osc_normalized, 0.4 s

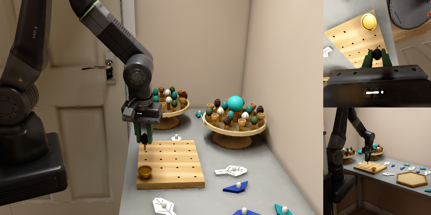R 409 -152 119, 8 11 -99, -81 59 0, 23. Base. Camera 149 -915 559, 35 85 -39, 92 -39 -1

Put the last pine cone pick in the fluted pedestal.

[0.193, 0.449, 0.278, 0.000, 0.000, 0.000, 0.64, 0.000, 0.000, 0.000]
